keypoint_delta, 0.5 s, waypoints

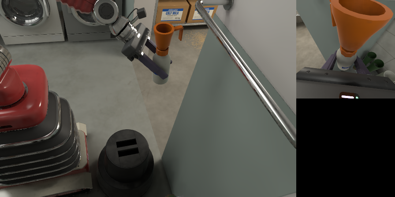R 121 537 582, 78 60 -18, -25 4 -97, 61. Camera 1654, 8 77 63, 99 -11 0

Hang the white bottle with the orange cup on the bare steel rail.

R513401489515476464496489486
